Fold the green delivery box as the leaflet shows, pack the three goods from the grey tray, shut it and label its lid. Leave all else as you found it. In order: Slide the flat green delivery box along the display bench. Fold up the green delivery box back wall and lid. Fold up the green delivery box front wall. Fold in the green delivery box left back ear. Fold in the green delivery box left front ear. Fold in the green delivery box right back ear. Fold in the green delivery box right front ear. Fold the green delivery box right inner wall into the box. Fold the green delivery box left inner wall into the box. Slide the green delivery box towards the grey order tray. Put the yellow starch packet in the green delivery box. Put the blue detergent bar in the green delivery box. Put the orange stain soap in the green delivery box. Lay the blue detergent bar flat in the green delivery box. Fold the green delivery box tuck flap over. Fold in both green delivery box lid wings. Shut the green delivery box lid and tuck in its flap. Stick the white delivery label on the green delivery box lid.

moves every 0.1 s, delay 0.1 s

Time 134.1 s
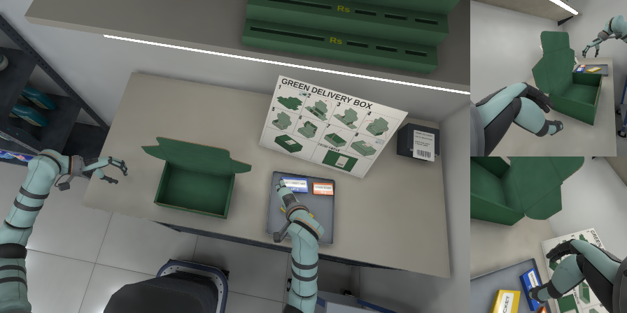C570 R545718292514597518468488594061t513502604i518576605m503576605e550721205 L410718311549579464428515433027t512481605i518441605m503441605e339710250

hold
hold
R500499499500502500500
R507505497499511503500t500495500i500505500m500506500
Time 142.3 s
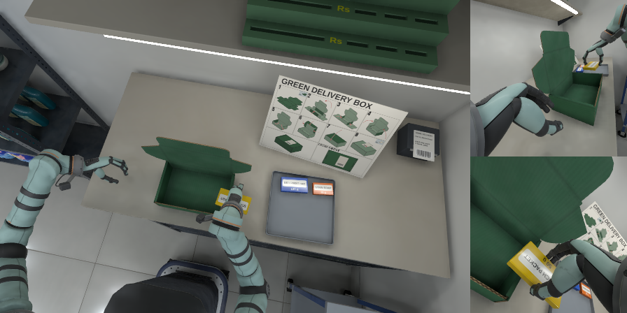C570 R501721292501600500530500595053t513507605i518573605m503574605e519729223 L410718311549579464428515433027t512481605i518441605m503441605e339710250

R455510521501494501500e498486519
R466523514501497501500e500494508
R477536508e504501498
R487546503
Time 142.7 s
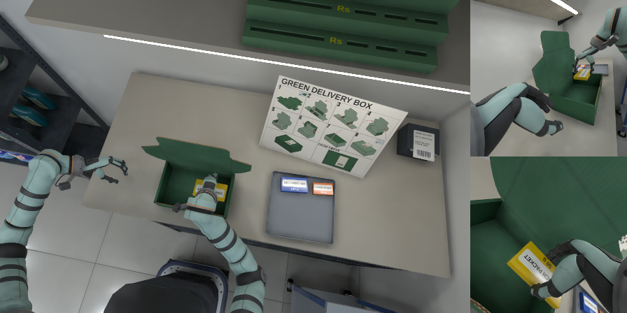C570 R482727301501600500521500598053t513507605i518573605m503574605e517724231 L409718311550579464428515433027t512481605i518441605m503441605e338710250

R494548501
R499536499
R501520499
R501508499
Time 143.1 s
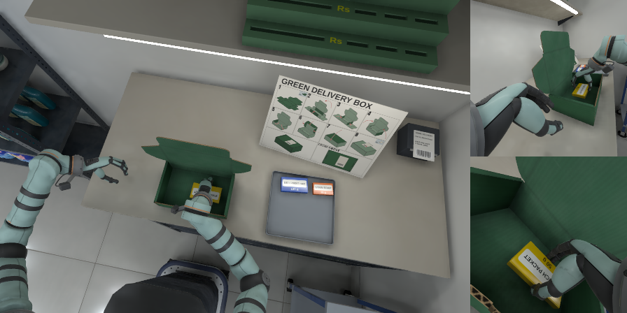C570 R478746303501600500521500598053t513507605i518573605m503574605e519727226 L410718311549579464428515433027t512481605i518441605m503441605e338710250

hold
hold
hold
Rt501509500i500494500m500497500
Rt500503500i500498500m500499500
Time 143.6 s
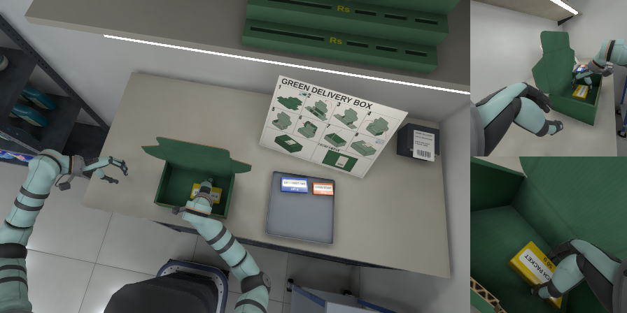C570 R478748303500600500521500598053t512507604i518573605m503573605e520727226 L410718311549579464428515433027t512481605i518441605m503441605e339710250

Rt500499500i500501500m500501500
Rt500499500i500501500m500501500
Rt500498500i500502500m500502500
Rt500498500i500503500m500503500
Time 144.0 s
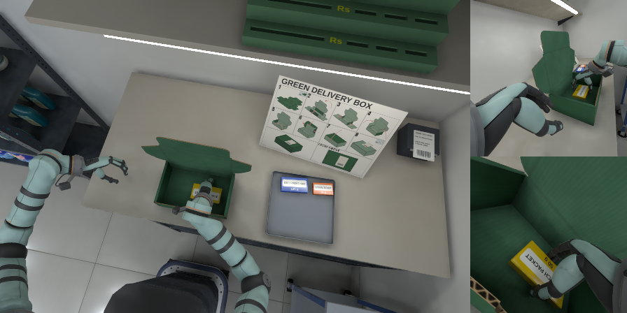C570 R478748303500600500521500598057t512505604i518574605m503575605e520727226 L410718311550579464428515433027t512481605i518441605m503441605e339710250

Rt500494500i500506500m500506500
Rt500492500i500506500m500506500
hold
R501498499
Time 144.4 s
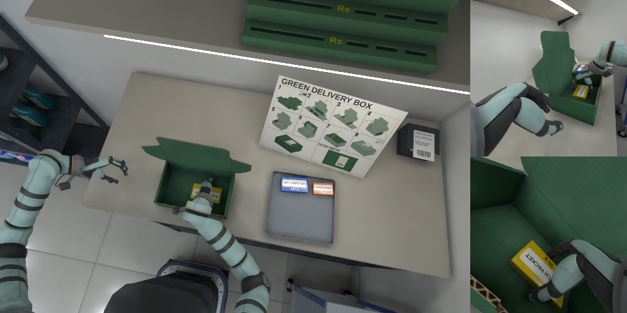C570 R478748303500600500521500598069t512499604i518581605m503581605e520727225 L410718311550579464428515433027t512481605i518441605m503441605e338710250

hold
hold
R501494498
R502475498
R503455497e494493512
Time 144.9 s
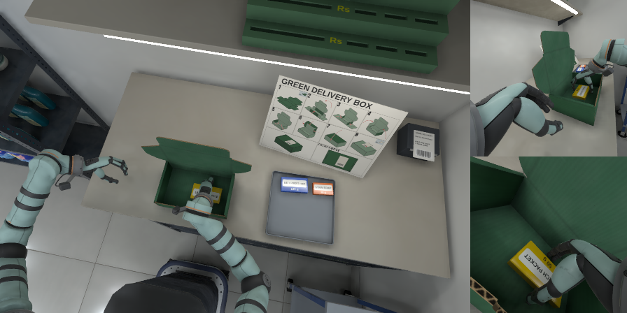C570 R479746302500600500521500598072t512496604i518581605m503582605e520727226 L410718311549579464428515433027t512481605i518441605m503441605e338710250

R506447494e491491514
R511449491e497490513
R527465482500499500500e516494500
R543482473500498500500e530503484
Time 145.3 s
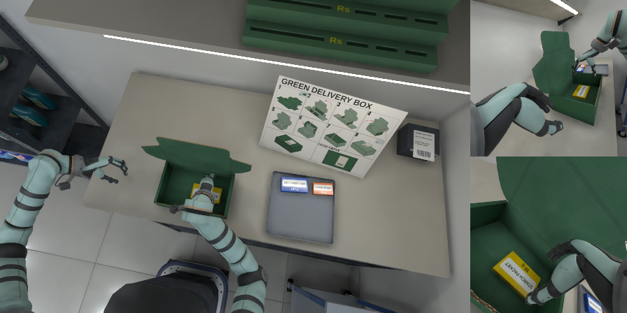C570 R482725300500600501521499598072t512496604i518581605m503582605e518724230 L409718311550579464428515433027t512481605i518441605m503441605e338710250

R551490468499497500500e534507474
R553493469499497500500
R552497482499498499500
R552503497499498499500
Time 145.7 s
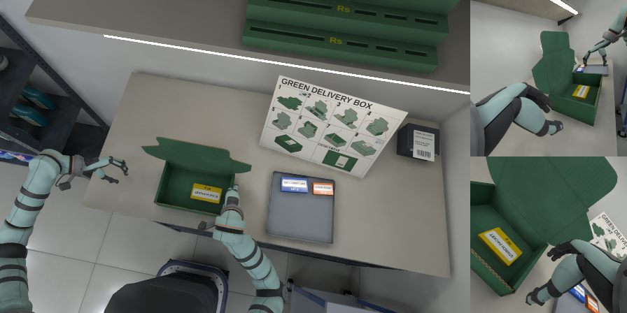C570 R504722287500600501516500599072t512496604i518581605m503582605e532726220 L410718311549579464428515433027t512481605i518441605m503441605e339710250

R552507511500497500500
R552510521500497500500
R553512525500498499500
R553512525500498499500e510492500
